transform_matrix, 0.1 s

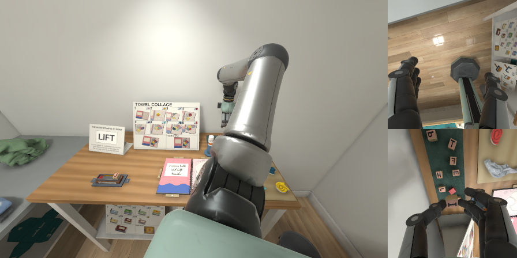R 123 -812 157, -1 -1 -100, -26 97 -1, 20, tips 0 -20 144, 23 31 147, 0 18 146, -23 31 147. L 552 277 263, 0 0 -100, 0 -100 0, 126, tips 0 76 145, 23 -74 147, 0 -74 147, -23 -74 147. Base. Head -71 33. Camera 82 -86 567, 27 -79 -55, -95 -32 0
right matrix: -0.965 -0.261 -0.012 0.123 -0.260 0.965 -0.013 -0.812 0.015 -0.009 -1.000 0.157; gripper: 0.020; thumb: 0.000 -0.020 0.144; index: 0.023 0.031 0.147; middle: 0.000 0.018 0.146; ring: -0.023 0.031 0.147
left matrix: 1.000 0.000 -0.002 0.552 0.000 -1.000 0.001 0.277 -0.002 -0.001 -1.000 0.263; gripper: 0.126; thumb: 0.000 0.076 0.145; index: 0.023 -0.074 0.147; middle: 0.000 -0.074 0.147; ring: -0.023 -0.074 0.147
base: 0.000 0.000 0.000
head: -1.240 0.575

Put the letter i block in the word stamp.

right matrix: -0.964 -0.265 -0.008 0.163 -0.265 0.964 -0.003 -0.774 0.009 0.000 -1.000 0.183; gripper: 0.005; thumb: 0.000 -0.017 0.143; index: 0.023 0.032 0.146; middle: 0.000 0.013 0.145; ring: -0.023 0.031 0.146
left matrix: 1.000 0.000 -0.001 0.552 0.000 -1.000 -0.001 0.277 -0.001 0.001 -1.000 0.264
